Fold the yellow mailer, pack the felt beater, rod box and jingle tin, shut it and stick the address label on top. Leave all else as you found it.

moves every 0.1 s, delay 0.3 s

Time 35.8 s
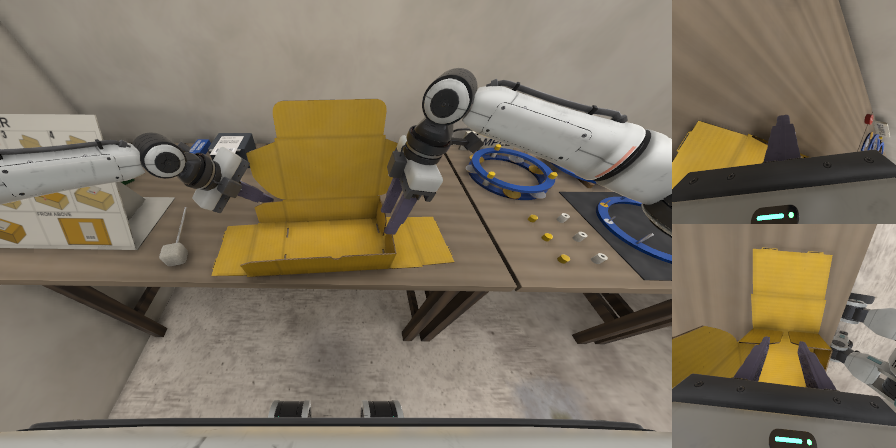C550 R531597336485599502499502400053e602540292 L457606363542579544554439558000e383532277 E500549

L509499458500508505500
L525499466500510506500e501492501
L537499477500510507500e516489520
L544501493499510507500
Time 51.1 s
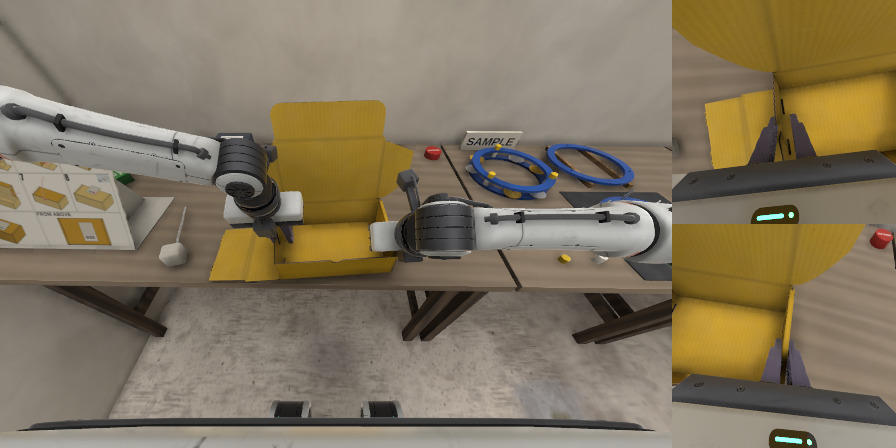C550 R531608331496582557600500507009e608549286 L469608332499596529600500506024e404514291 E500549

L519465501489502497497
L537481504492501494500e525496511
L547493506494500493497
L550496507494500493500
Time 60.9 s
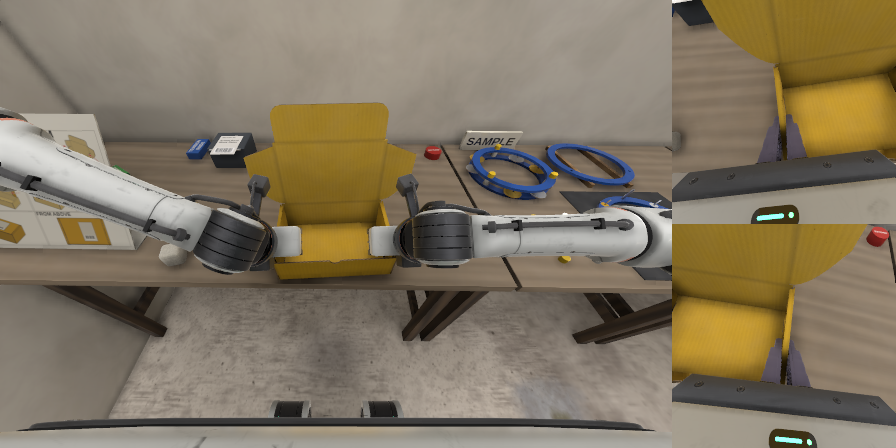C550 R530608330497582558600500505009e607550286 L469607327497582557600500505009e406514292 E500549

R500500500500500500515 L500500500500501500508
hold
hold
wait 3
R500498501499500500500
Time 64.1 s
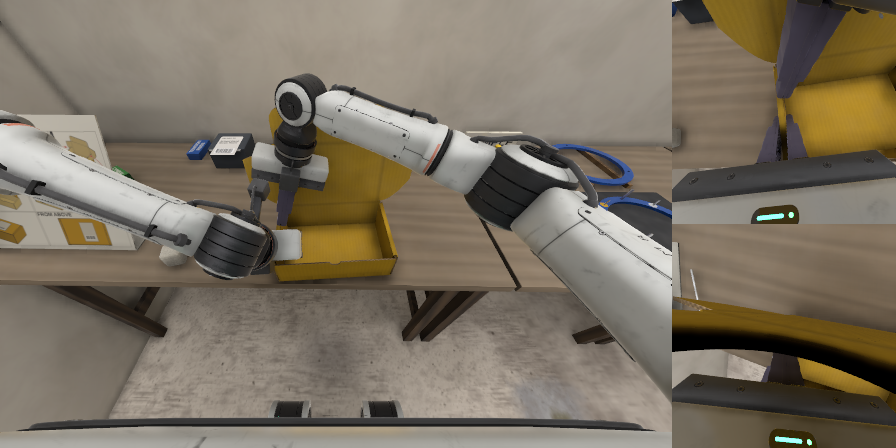C549 R470597336471596499596529506000e555544303 L469608326496582557600500506010e406515293 E500549

hold
hold
hold
hold
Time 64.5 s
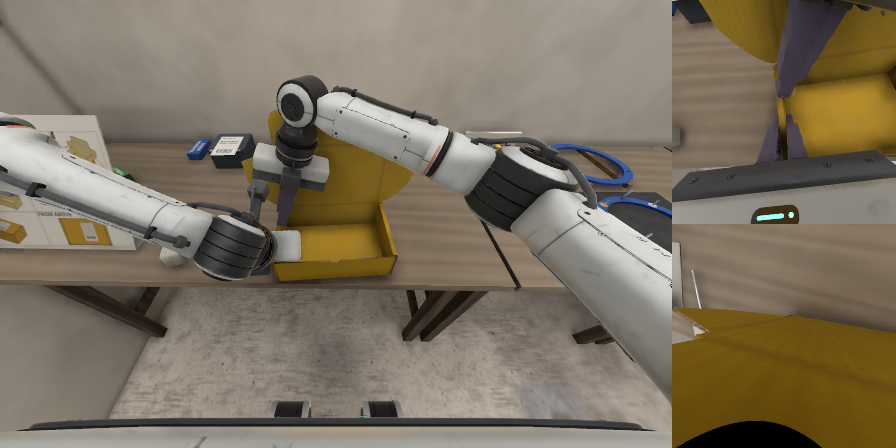C549 R470597336471596499595529506000e555545303 L469608326496582558600500506010e406515293 E500549

L499502502500500500500
hold
R501521499
hold
hold
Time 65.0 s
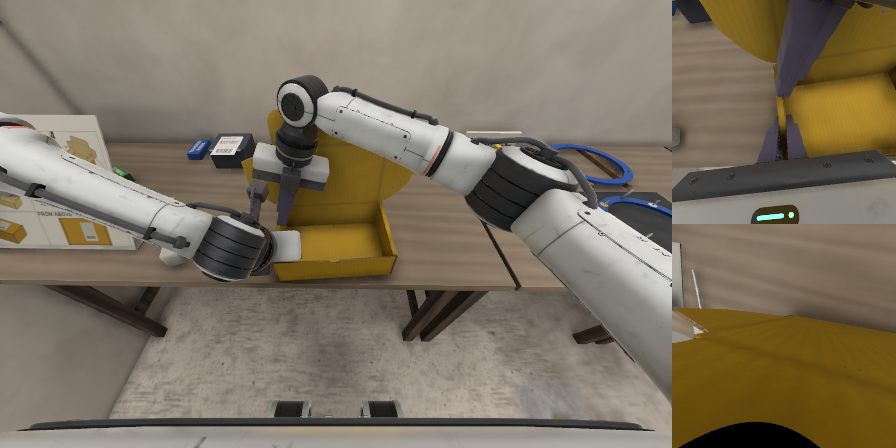C549 R470597336470595499595530506000e555545303 L469608326497581558600500506010e406516293 E500549

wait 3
R501504499 L499502502500500500515
R504489499
R519480496501500494500
R538478494503500492500 L500500501500500500500
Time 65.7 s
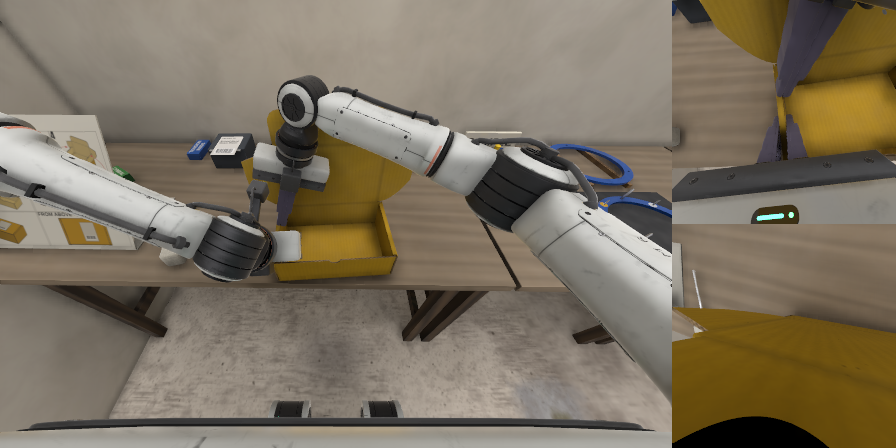C549 R470596336471596498596529505000e555544303 L469608326497581558600500506010e406515293 E500549

R549484492504501490500
R552490492503501490500e535488499 L501498499499500500500
R553493491503500490500e535488498 L502490495495501500500
R553494489502500491500 L503480491492501500500
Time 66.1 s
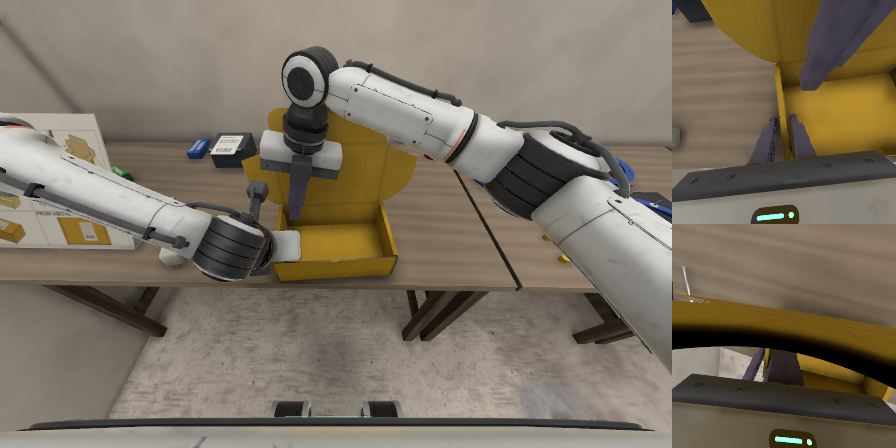C550 R484588333481598502598518506000e564539303 L469608326497582558600500506025e406515292 E500549

R553495488501500493500 L502471490489500500500
R551495489501500494500 L501467491488500500500
R546496489500500495500e535492489 L501470492489500500500e494481488
R541497491500500496500e532485488 L498477494491499499506e493485489
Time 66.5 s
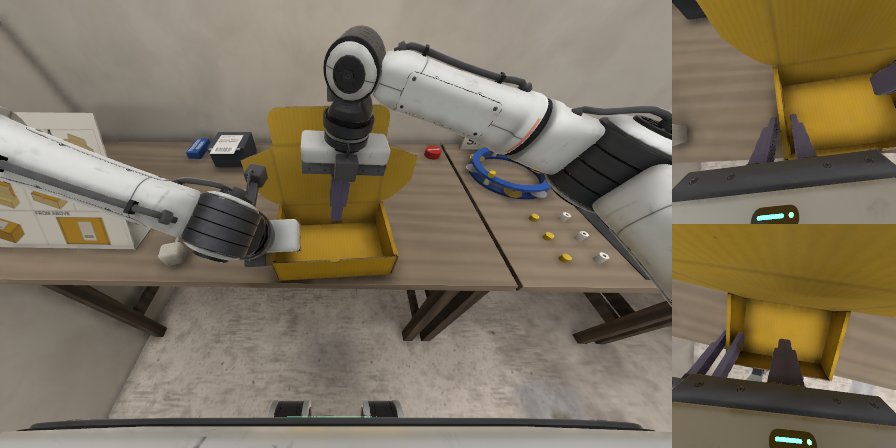C550 R507585328493600506600506506000e580536300 L470599323497587548600500505025e404508288 E500549

R540501498499501497500e531491486 L485487499491498499500e483497487
R542506503498502498500e530501485 L470495503491497498500e472507482
R545508505497502499500e532505482 L460500507490495498500
R548505501497502500500 L456501508489495498500
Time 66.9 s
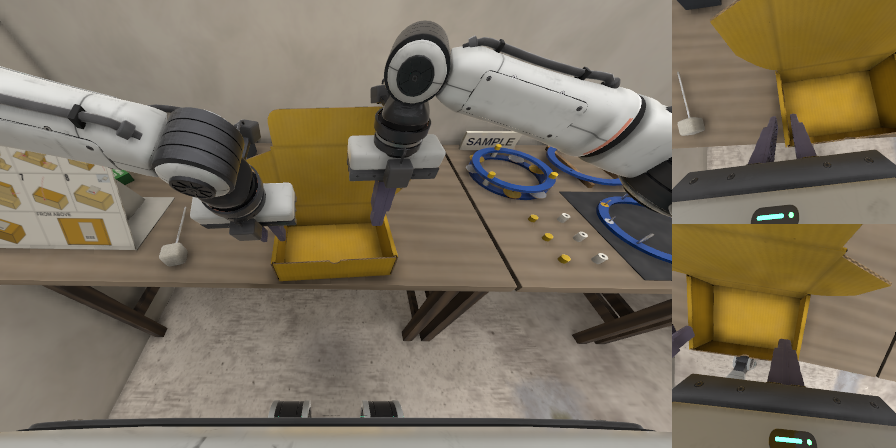C550 R526585325499600507600501505000e595532295 L467589321498594535600500506025e398503283 E500549

R545496489 L455504509491496499500
R538487476498501499500 L454508509493497500500
R529479466498501499500 L454510509494497500500
R522475461498502499500e523487476 L455510510494497500500e486511487
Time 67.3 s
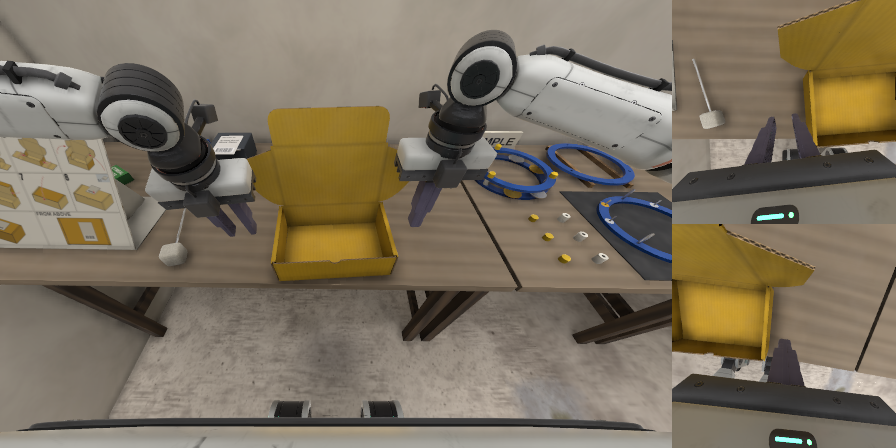C550 R546586324499600504600501503000e610534285 L449590324499598520599498513031e385509273 E500549

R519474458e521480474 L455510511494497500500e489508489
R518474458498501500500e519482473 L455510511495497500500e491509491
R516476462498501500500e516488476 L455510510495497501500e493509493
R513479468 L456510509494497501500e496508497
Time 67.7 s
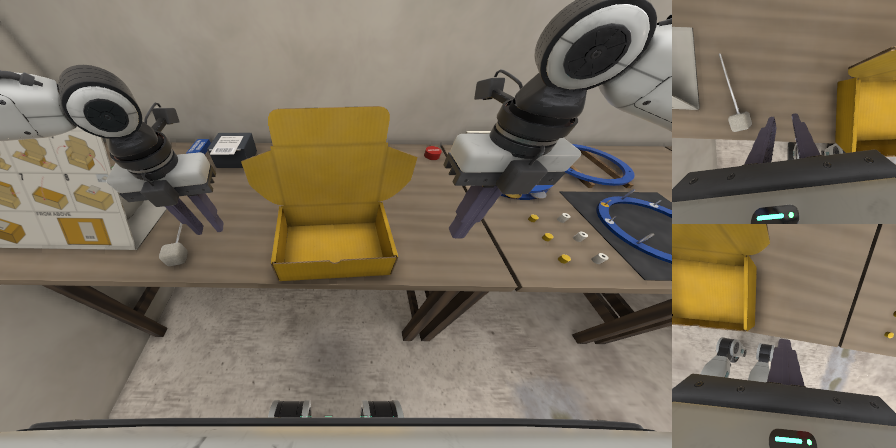C550 R557576308500600502600500501000e621529274 L429594329500599510598498518031e378515267 E500549

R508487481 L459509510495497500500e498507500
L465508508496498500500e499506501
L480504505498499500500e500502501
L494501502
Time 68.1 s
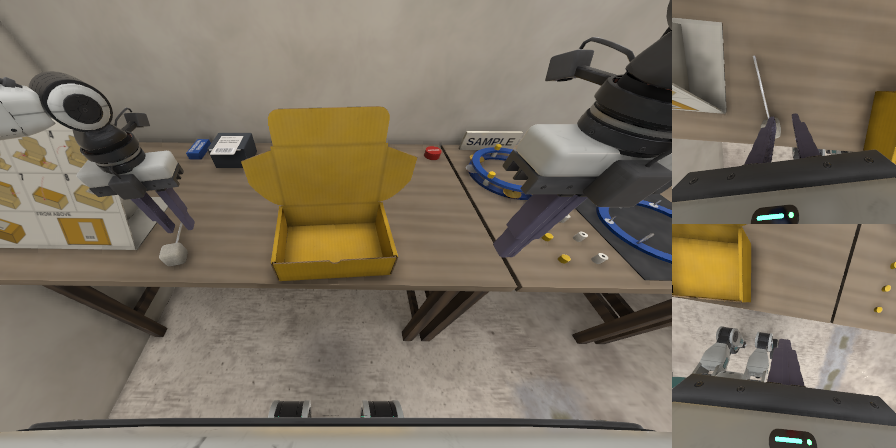C550 R563567295500600501600500500000e627525265 L409598333500600502598500522031e376519265 E500549

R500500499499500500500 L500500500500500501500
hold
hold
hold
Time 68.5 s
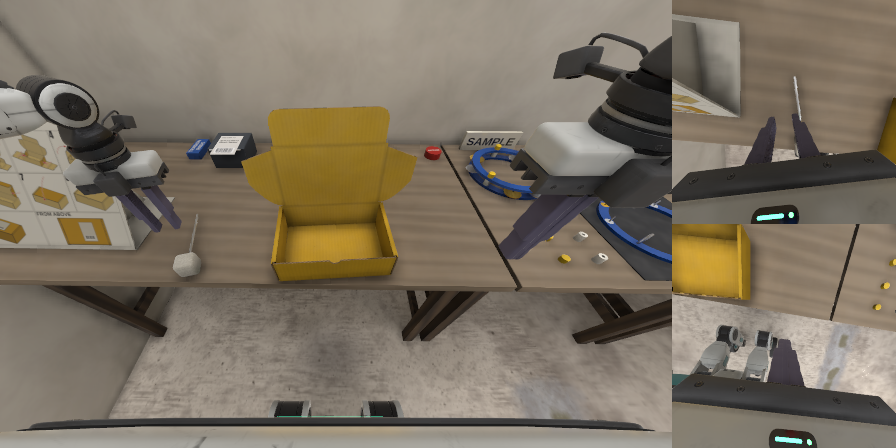C550 R563567294500600500600500500000e627525265 L404599334500600500597500523031e376520266 E500549

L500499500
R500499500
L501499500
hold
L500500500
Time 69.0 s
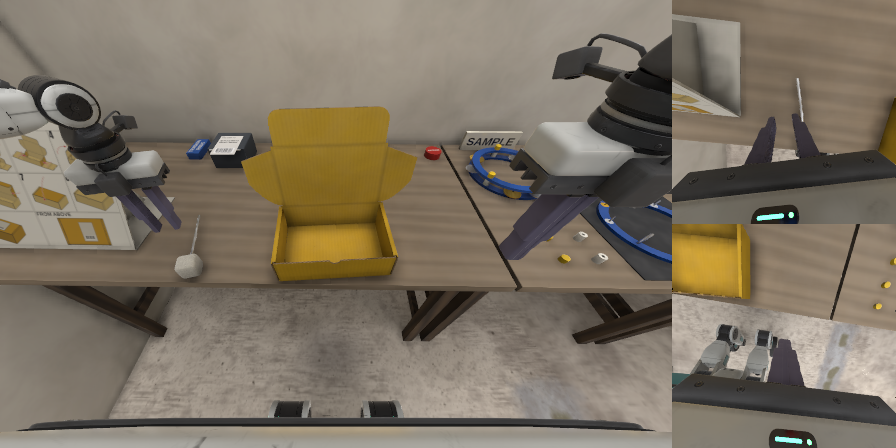C550 R563567294500600500600500500000e627525265 L404599334500600500597500523031e376520266 E500549

hold
L507500495
L519500486500499500500
L526500480
L527500480500499500500
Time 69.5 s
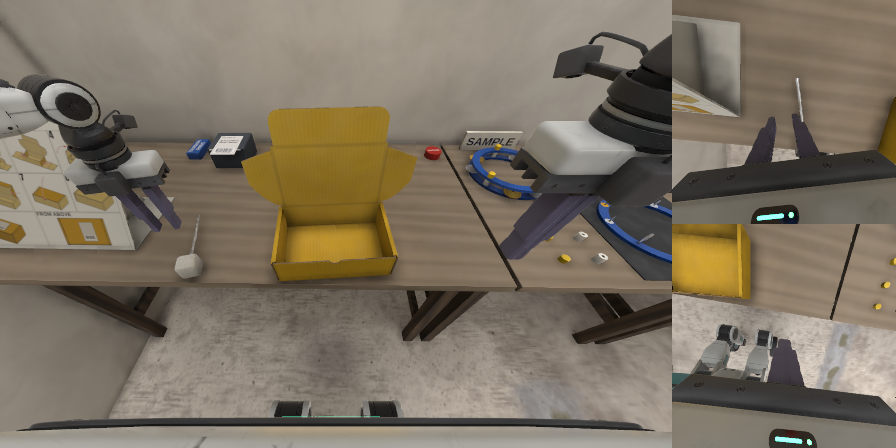C550 R563567294500600500600500500000e627525265 L405599334500600500597500523031e376519266 E500549

L520500485
L510500493
hold
hold
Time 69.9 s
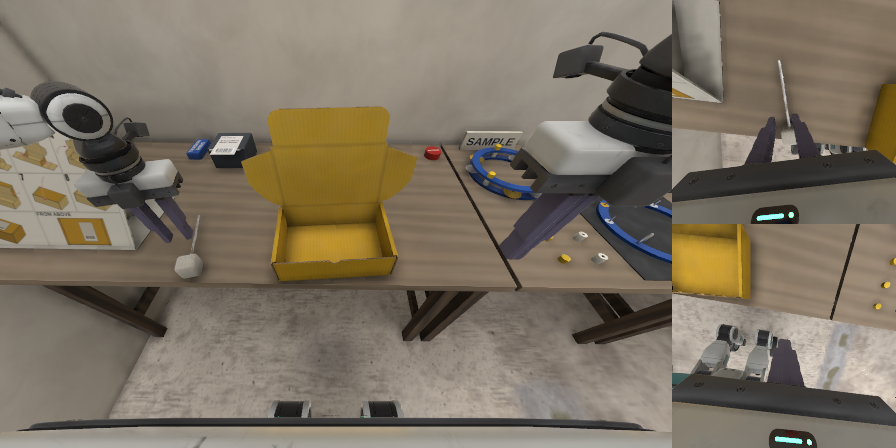C550 R563567294500600500600500500000e627525265 L416599325499600500597501524031e375519264 E500549

hold
L499513500500499500500
L499526501
L499530501
L500526501500500500493
